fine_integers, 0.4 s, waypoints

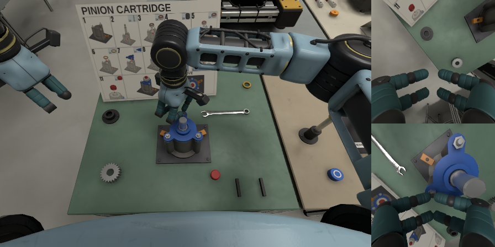R 409 17 105, 0 -1 -100, -82 57 -1, 4, tips 19 -11 110, 19 9 109, -19 7 109, -19 -7 109. L 372 287 216, 0 0 -100, -60 -80 0, 14, tips 19 15 109, 19 -15 109, -19 -14 109, -19 14 109. Base. Camera 119 0 544, 49 -2 -87, -3 -100 0
40888,1705,10545,-14616,27807,-112,384,1860,-1107,10955,1857,896,10945,-1857,704,10944,-1857,-665,10945,37171,28715,21586,29761,-9974,-13,1366,1855,1497,10917,1857,-1489,10923,-1857,-1423,10862,-1857,1422,10863,0,0,0

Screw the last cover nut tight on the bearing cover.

41711,368,10462,-2570,31318,-42,0,1860,228,9747,1857,-785,9236,-1857,-911,9290,-1857,950,9291,37192,28693,21588,29778,-9980,-27,1352,1855,1491,10921,1857,-1534,10936,-1857,-1366,10800,-1857,1370,10804,-7,0,0
